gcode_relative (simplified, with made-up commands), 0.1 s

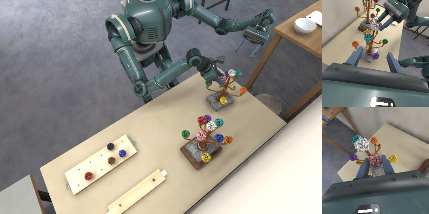R 564 14 233, 50 54 -68, 73 -68 -1, 36. L 538 208 270, 14 -86 -49, -99 -16 1, 70. Base. Camera 834 -591 945, -42 33 -85, 65 76 -3

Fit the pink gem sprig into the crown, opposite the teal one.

T1 G91 G1 X0.0 Y0.0 Z-1.6 A0.0 B0.0 C0.0 S23.2
